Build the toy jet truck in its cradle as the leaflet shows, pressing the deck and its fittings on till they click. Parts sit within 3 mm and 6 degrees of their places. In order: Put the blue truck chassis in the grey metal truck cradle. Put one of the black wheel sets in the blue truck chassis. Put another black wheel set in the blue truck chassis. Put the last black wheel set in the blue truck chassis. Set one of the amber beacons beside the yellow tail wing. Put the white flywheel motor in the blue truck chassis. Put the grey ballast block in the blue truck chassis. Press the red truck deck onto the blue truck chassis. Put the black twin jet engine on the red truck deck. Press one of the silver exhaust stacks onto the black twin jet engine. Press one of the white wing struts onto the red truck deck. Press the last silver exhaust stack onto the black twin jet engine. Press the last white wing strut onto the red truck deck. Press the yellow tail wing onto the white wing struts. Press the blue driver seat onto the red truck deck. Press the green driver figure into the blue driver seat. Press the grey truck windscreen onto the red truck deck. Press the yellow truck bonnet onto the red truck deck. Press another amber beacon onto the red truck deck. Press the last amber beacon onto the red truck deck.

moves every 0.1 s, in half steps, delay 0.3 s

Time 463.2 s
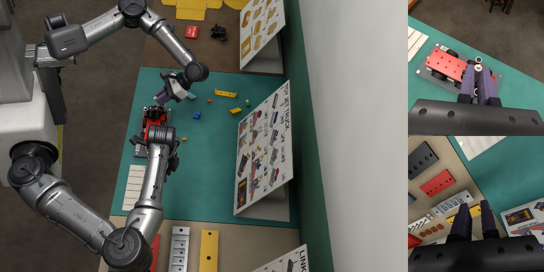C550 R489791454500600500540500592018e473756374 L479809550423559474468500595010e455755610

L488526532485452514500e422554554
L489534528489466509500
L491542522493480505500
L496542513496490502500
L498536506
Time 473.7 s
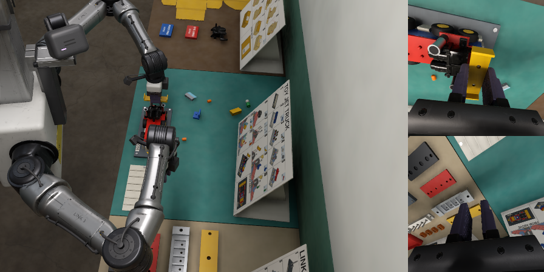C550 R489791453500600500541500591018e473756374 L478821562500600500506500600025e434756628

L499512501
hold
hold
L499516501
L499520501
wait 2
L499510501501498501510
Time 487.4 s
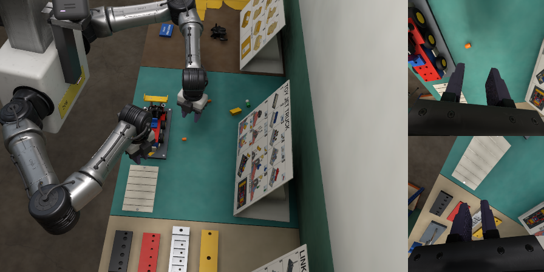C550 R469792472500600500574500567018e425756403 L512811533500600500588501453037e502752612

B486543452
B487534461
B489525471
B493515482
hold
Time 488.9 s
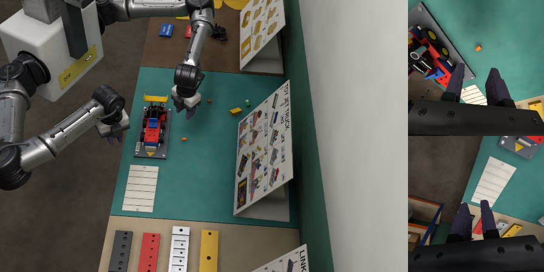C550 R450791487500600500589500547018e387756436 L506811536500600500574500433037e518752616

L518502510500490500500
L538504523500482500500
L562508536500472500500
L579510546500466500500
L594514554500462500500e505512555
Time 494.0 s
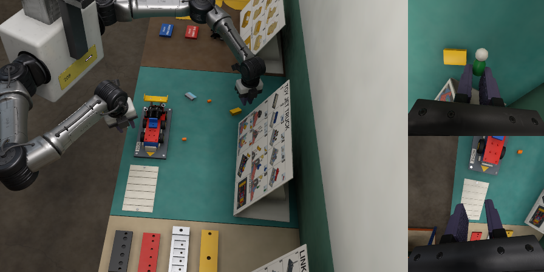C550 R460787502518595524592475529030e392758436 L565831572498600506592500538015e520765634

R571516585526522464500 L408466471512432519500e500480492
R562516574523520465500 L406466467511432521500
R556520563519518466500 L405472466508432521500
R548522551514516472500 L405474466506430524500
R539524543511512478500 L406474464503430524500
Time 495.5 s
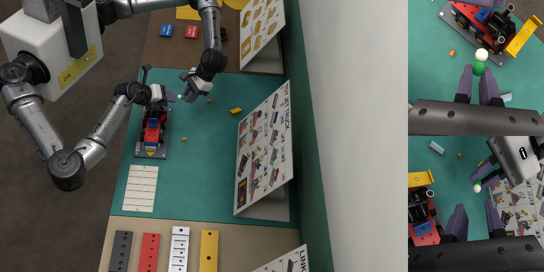C550 R492797540571557541568429482030e420780449 L507808551450584477456499590015e519756642

L500500500499500501500
hold
R501502501
R513510506
R523518513503498500500
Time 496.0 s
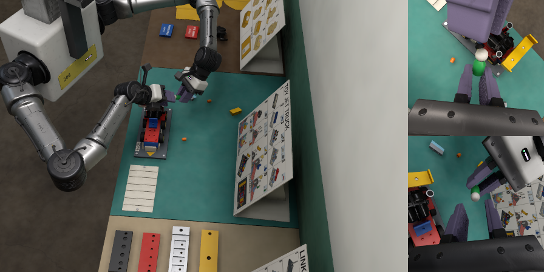C550 R492797540571557541568429482030e420780449 L502806548450582471450500586015e518755642

R528522517
R526520515
R522516511
R516512509
hold
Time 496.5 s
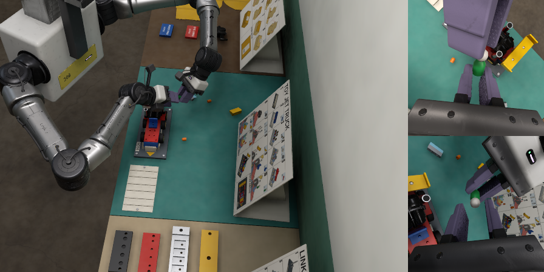C550 R496800542571557542568429482030e423782452 L502806548450582471449500586015e518755642

R501502501
hold
R500500500500500500477
hold
hold
hold
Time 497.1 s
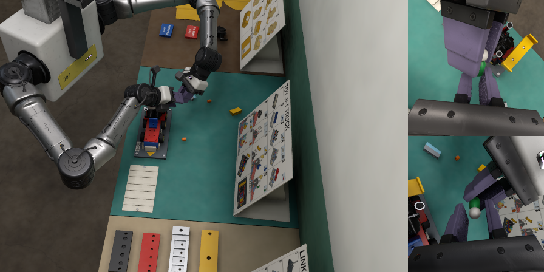C550 R499803544571557542568429482030e426784454 L502806548450582471449500586015e518755642

hold
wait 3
L500498500500500500515
hold
hold
L500500500
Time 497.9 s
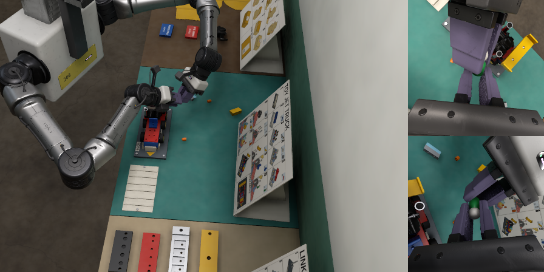C550 R500803544570557542568429482015e426784454 L502806548450582471450500586015e518755642

hold
hold
R493494493 L506490502
R478484486499500501500 L516474509e496484507
R463484481492500515500 L527468518504510493500
R458500481484502536500 L533478526509528481500
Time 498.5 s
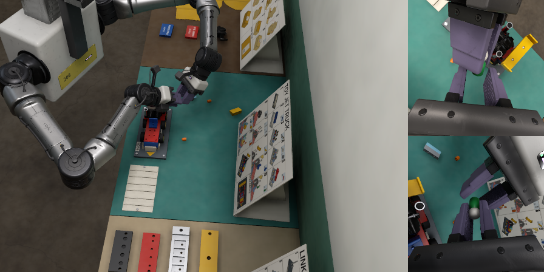C550 R500803544571557542568429482015e426784454 L502806548450582471450500586030e518755642

R455520481475504555500 L537494533511546470500
R449534482468504566500 L542508540512556462500
R445544481464502567500 L545518543510558458500e497478492
R448546483465502563500 L543522541506556460500e496480499
R457544486466502556500 L539522535502552464500
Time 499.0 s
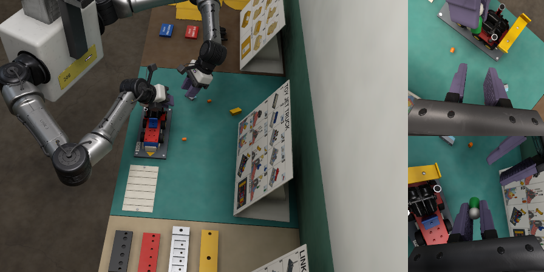C550 R492801540561570537578440486015e425774452 L507801552454587480461500592030e518750642

R462542488470502548500 L536522529500546467500
R471542490475502537500 L528520522497540470500
R481546494483502525500 L522518517496534475500
R490544496491500513500 L515516513496526480500
R496540499 L512518511495518488500
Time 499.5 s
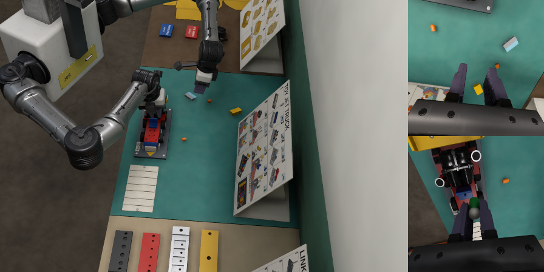C550 R479813535512599508599488495015e434765460 L519806563485599502512500599030e517747642

R499528499 L507516507498510493500
R500514500 L503510503500504497500
hold
hold
hold
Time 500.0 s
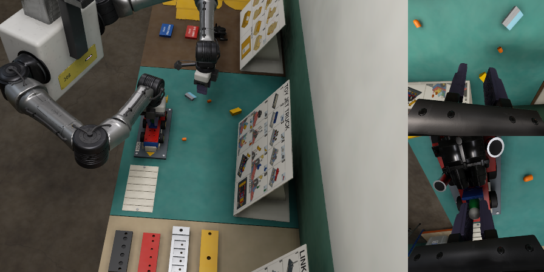C550 R477822534500600500600500495015e437768463 L523811566500600500533500594030e517748646

R499512499499502501500
R498514496
R498518496
R498522496
R497526497
R497522500
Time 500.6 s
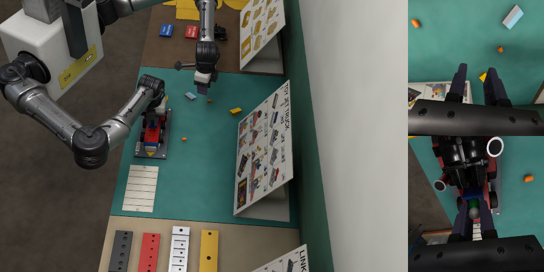C550 R477822534500600502600500494015e437769462 L523811566500600500533500594030e517748646

R500514500
R500512500
R500516500
R500520500
hold
hold
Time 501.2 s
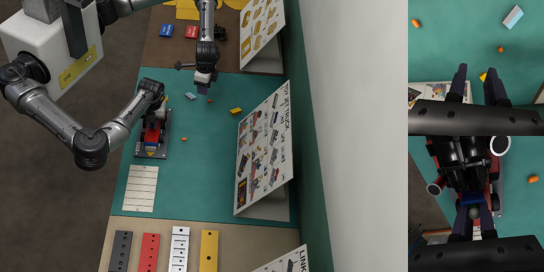C550 R476826533500600500600500494015e437771462 L523811566500600500533500594030e517748646

R500516500497502500510 L498502506500518500528
R500510500497502500506 L492506512500538500500
L488510516500556500500e498504514
R500506500 L484512518500570500500e497502519
R500480503 L480516522500582500500
R500456500 L476522530500588500500
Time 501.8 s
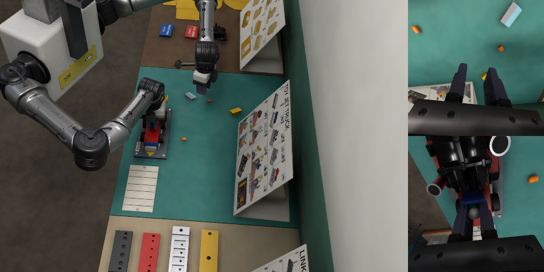C550 R476826534500600500600500494015e437771463 L523812567500600500545500589030e517749647

R501434499e499454499 L474528533500590500500
R508426494 L472534534500590500500
R534440480 L472536534501590501500
R559466464 L472540534501588501500
R567484458 L473538530500582500500
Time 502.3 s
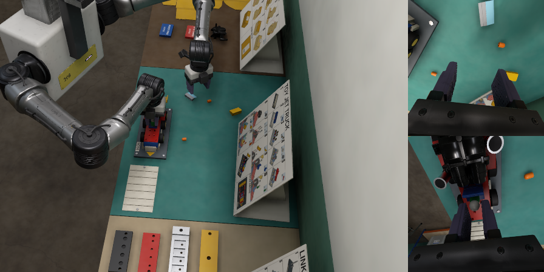C550 R476819534500600500600500493021e437767462 L517816574500600499592500538058e516752654

R564494461 L477538525500576500500e494514522
R555502466e506500508 L481536521500568500500e496510510
R547506472 L487536518500560500500
R536508478 L490536515500548500500
R525516484 L491540510500536500500
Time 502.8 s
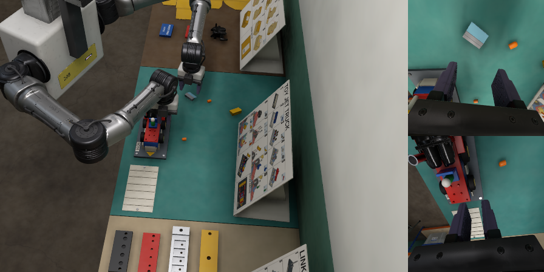C550 R489810526499600500600501493021e437762463 L510826581500600500594500465058e514758660

R512512492 L493538507500520500500
L496534504500508500500
R500500500 L497520503
hold
L500500500
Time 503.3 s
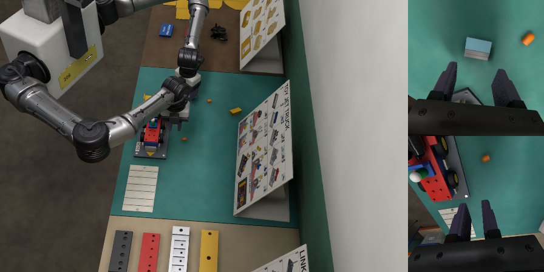C550 R497813521499600500600501493021e438763464 L508836585500600500573500432058e514762662

hold
L500504500
L499518499
L497532497
L497534497
L499526499
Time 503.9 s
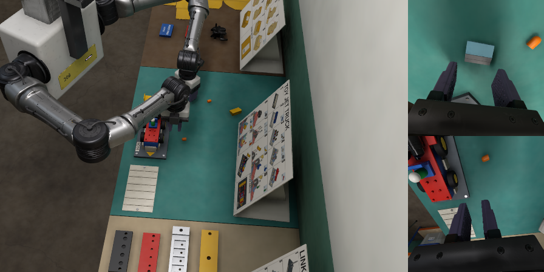C550 R497813521500600500600500493021e438763464 L507838585500600500573500432058e514763661

L500514500
hold
hold
L500500500500500500472
hold
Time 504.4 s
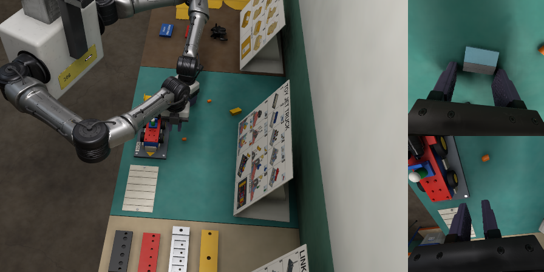C550 R497813521500600500600500493021e438763464 L507845585500600500573500432058e515767660

hold
hold
hold
hold
hold
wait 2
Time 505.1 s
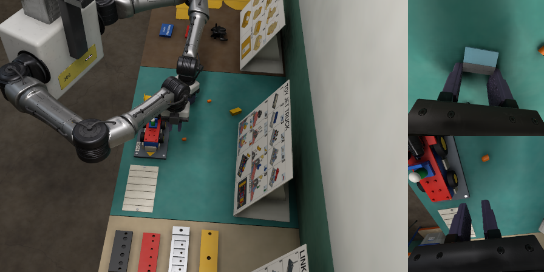C550 R497813521500600500600500493021e438763464 L507845585500600500573500432042e515767660

hold
L501478499501498499500e500482500
R500498500500502500535 L501456496503492497500e500472500
R498484506506510500500 L504442490507472495500e502468489
R495468514515522498500 L505442483511452494500e507468474
R492464525527540494500 L504444474515434492500e512466454
R490464532533556490500 L502448467518424492500e514466440
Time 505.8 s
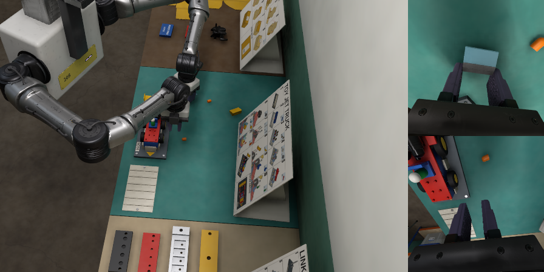C550 R497812521500600500600500492021e438763464 L507839584501600501576500435041e515764660

R488468543540568485500 L502454462521420495500e513470431
R487466550543574476500 L502456459521418497500e510472429
R486468555539576471500 L502458456521418500500e507474429
R486470555536574465500 L499462453521420503500e505478432
R487474553532570464500 L497464449520420507500e503486436
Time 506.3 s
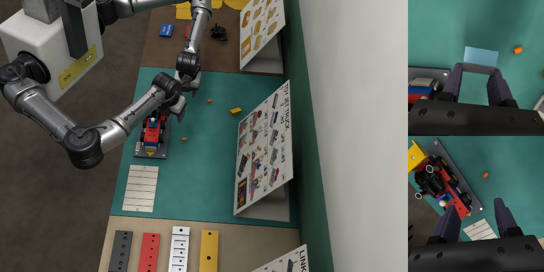C550 R495803529515596524586499450056e433764459 L508826577501598517600500492041e518756648

R488478546525568463500 L496464448520418510500e501488442
R494484537519562463500 L496468448518418513500
R497488530515556465500 L496470448515420513500
R498490523511548470500 L494474452512422516500
R501492517506542473500 L492478455509428516500
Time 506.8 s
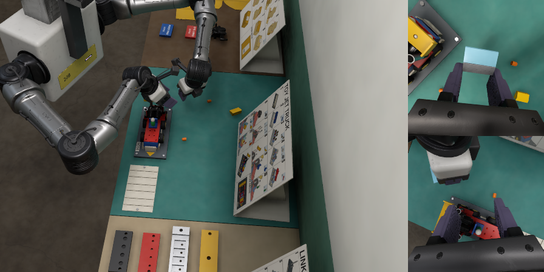C550 R492797542559577524540499408056e430766456 L508816564478593529580500560041e519751631

R505498512502532480500 L491482462508434515500e500500497
R505502512501522487500 L491482468505442515500e500500503
R505502507501512493500 L493484472502450513500e500500508
R503500503500504497500 L492486476501460511500e501502511
L489484479499472507500
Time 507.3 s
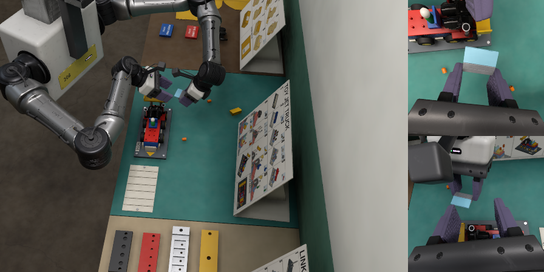C550 R492795547580559503504500400056e438772464 L506810553451586514527500596041e519752625

L486484485499482504500
L491488492
hold
hold
hold
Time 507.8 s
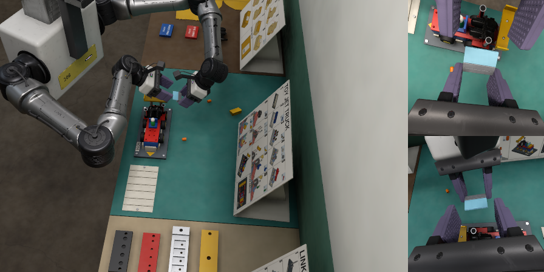C550 R492795547582558500500500400056e440773467 L503806547443582500500500600041e519751627

R513510501
R526518501497500500500
R531524501 L500500500
R530520500
R524516500
R516510501
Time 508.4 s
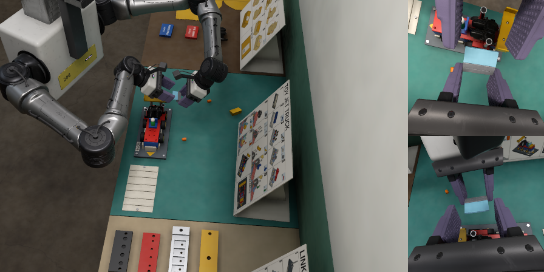C550 R494796547582558500501500400056e441774467 L503806547443582500500500600041e519751627

R508506500
hold
hold
R500500500500500500474
hold
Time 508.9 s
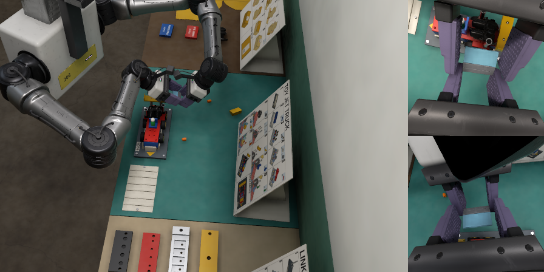C550 R500801547582558500501499400056e442776468 L503806547443582500500500600041e519751627

hold
hold
hold
hold
hold
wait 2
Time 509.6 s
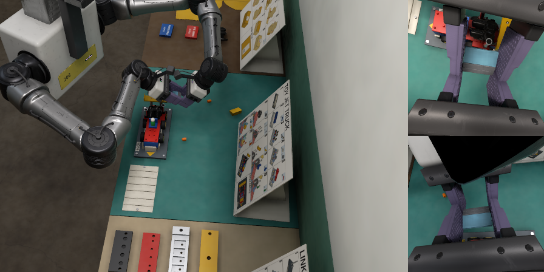C550 R500801547582558500501499400042e441776468 L503806547443582500500500600041e519751627

hold
L500500500500500500515
hold
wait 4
R490494499500502500500 L506490500
R472484499500506503500 L518472500
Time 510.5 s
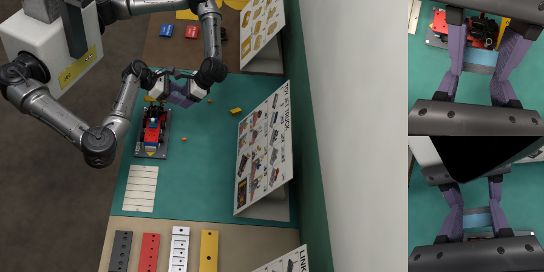C550 R500801547582558500501499400041e442776468 L503806547443582500500500600055e519751627

R461482492501520511500 L532466507501510493500
R463494481504544525500 L537478519499528480500
R467512474509564538500e529478537 L537496533495546466500
R464522468515576543500e528446535 L542510546492556461500
R461526465518580543500e515426522 L544518550488558460500e498490517
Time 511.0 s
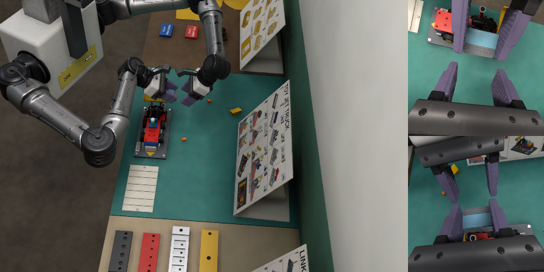C550 R495798547580560495495499400041e442775469 L506802548444583501502500600056e518749627

R460532461525582541500e502432507 L540524549487556464500e495490544
R460536464532580536500e490440491 L532520542483550468500
R463540467536580532500e480474474 L528522535483544474500
R467540471537576525500e477522466 L524520527483538477500
R470542476538572518500e471552458 L520518520485534481500
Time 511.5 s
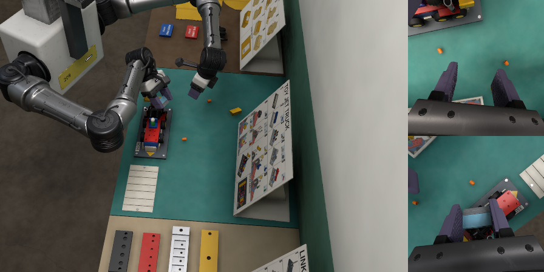C550 R486804538540585467436500423041e446763475 L517804558476596512547500588056e517745632

R476540482538566512500 L514516515488528487500
R484540485533558508500 L511522512491518492500
R488536489527548503500 L506516508494510495500
R491540492521536500500
R493540493514522499500
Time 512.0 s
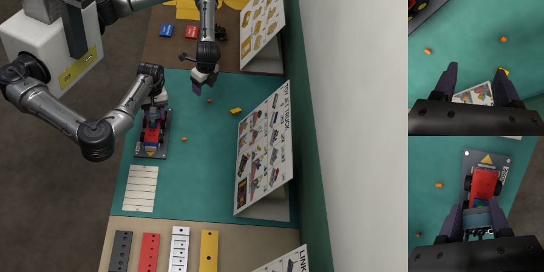C550 R478814532503599484402500479041e440767466 L522809565498600503573500568056e516747644

R497540495e485544492
R500530497
R500516500500500500500
hold
R500500500
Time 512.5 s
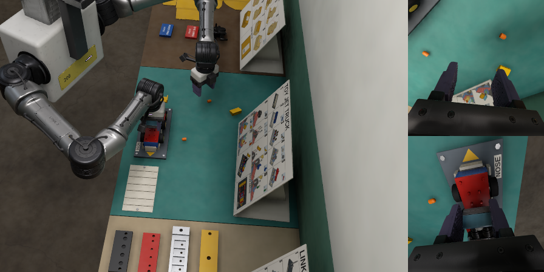C550 R476823529500600500400500506041e433779460 L523811566500600500576500565056e516748646

hold
hold
R500502500
R500506500
R500508500
R500510500
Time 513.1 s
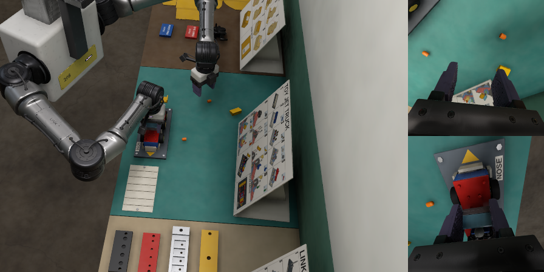C550 R476826529500600500400500507041e433781460 L523811566500600500576500565056e516748646

R500510500
R500512500
R500512500
R500512500
hold
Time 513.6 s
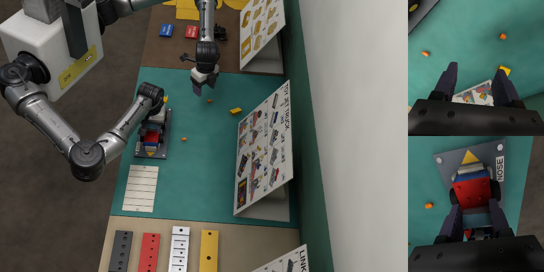C550 R476828529500600500400500506041e433782460 L523811566500600500576500565056e516748646

R500512500500500500500
hold
hold
R500506500500500500510 L523506504500506500500
R500502500500500500506 L546516509500512500500
R500500500 L569526513500516500500
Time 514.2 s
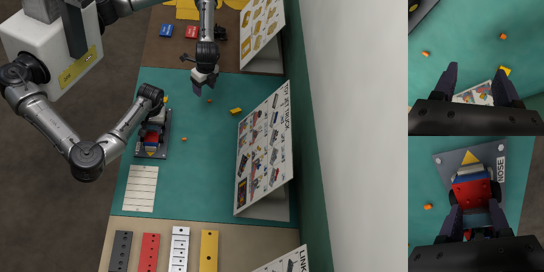C550 R476829529500600500400500506041e433783460 L523811566500600500576500565056e516748646

R500494500 L583534512500516500500
R500474500 L590542513500516500500e506526490
R500452500 L590548513500516500500e506528487
R500430494500498500500 L580554512500516500500e506530484
R498420485500492500500 L564556509500514500500
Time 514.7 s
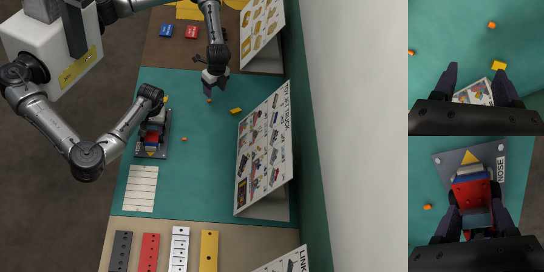C550 R476829529500600500400500506051e433783460 L533815568500600500581500558056e517752646

R490432454500478500500 L546554506499510499500
R483454420500464500500 L534552504499506499500
R477472396500458500500 L520546502
R478480389500458500500 L508538500501502499500
R479486388499462501500 L503520500
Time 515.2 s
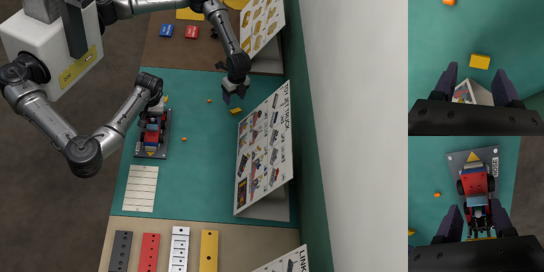C550 R475812525500600500400500499047e431774457 L554829571499600500589501546056e519760642

R479490388499464501500 L501508501
R479492388500466500500e414492458
R478496389500466500500e420490466
R480500396500466500500
R482504406499468501500
